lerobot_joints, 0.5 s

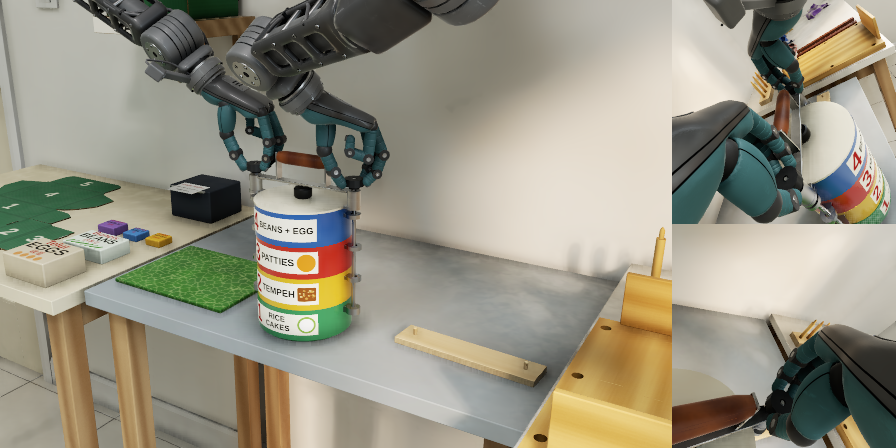R joints -44 17 -60 110 -72 -91 113, 63 -86 1012, 9 -9 -99, 73 -68 13, 20, tips 15 30 124, 24 65 125, 6 65 125, -10 43 56. L joints -3 62 -88 127 -35 -25 44, 60 91 1013, 5 -12 -99, -32 94 -13, 20, tips 16 -30 124, 24 -65 126, 6 -65 125, -10 -43 56. Torso joints 675. Base. Camera -814 -603 1294, 80 50 -33, 53 -85 0
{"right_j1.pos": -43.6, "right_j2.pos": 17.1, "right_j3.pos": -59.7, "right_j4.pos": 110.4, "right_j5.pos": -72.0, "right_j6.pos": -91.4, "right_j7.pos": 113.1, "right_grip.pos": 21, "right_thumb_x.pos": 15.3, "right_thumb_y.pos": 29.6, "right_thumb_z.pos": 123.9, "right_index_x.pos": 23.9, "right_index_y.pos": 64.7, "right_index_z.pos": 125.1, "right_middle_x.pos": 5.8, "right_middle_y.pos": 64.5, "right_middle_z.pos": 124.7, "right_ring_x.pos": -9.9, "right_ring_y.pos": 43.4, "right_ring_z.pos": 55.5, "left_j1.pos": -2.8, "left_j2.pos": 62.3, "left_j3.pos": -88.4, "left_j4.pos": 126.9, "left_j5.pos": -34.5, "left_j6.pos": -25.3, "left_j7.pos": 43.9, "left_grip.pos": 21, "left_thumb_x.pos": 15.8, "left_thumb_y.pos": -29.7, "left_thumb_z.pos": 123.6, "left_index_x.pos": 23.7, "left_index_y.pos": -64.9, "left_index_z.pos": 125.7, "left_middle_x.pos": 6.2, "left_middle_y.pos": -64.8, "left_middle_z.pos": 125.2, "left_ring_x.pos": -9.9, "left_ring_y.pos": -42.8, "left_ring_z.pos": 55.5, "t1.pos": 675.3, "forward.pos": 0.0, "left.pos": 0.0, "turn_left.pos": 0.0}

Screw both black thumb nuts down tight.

{"right_j1.pos": -43.7, "right_j2.pos": 14.5, "right_j3.pos": -58.8, "right_j4.pos": 109.1, "right_j5.pos": -71.9, "right_j6.pos": -94.2, "right_j7.pos": 115.8, "right_grip.pos": 5, "right_thumb_x.pos": 16.6, "right_thumb_y.pos": 45.5, "right_thumb_z.pos": 119.9, "right_index_x.pos": 22.7, "right_index_y.pos": 56.3, "right_index_z.pos": 123.1, "right_middle_x.pos": 5.8, "right_middle_y.pos": 57.1, "right_middle_z.pos": 122.9, "right_ring_x.pos": -9.9, "right_ring_y.pos": 43.7, "right_ring_z.pos": 55.5, "left_j1.pos": 1.9, "left_j2.pos": 62.7, "left_j3.pos": -91.1, "left_j4.pos": 126.8, "left_j5.pos": -24.5, "left_j6.pos": -22.2, "left_j7.pos": 33.8, "left_grip.pos": 6, "left_thumb_x.pos": 15.1, "left_thumb_y.pos": -40.4, "left_thumb_z.pos": 120.7, "left_index_x.pos": 22.3, "left_index_y.pos": -56.1, "left_index_z.pos": 123.3, "left_middle_x.pos": 6.1, "left_middle_y.pos": -58.0, "left_middle_z.pos": 122.7, "left_ring_x.pos": -9.9, "left_ring_y.pos": -42.2, "left_ring_z.pos": 56.0, "t1.pos": 675.7, "forward.pos": 0.0, "left.pos": 0.0, "turn_left.pos": 0.0}
